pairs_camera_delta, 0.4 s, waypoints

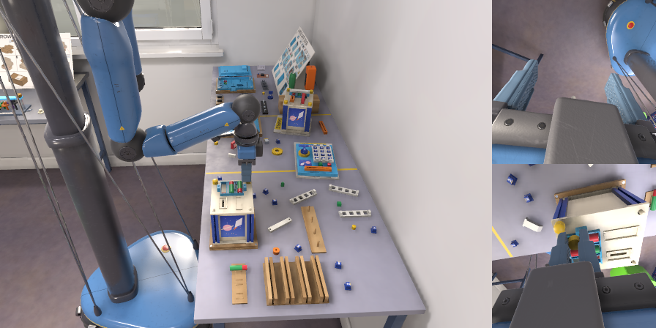R 1 33 1056, 0 79 61, 4 61 -79, 16. L -500 -364 1570, 0 80 60, 30 58 -76, 94. Base. Camera 846, 0 -80 -60

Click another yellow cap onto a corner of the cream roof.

R: position x=+13 y=+57 z=-74 rotation rx=-0.7 ry=+0.0 rz=+0.1 grip=-16 | L: position x=+0 y=+0 z=+0 rotation rx=-0.1 ry=+0.0 rz=+0.1 | base forward=+0 left=+0 turn_left=+0.0
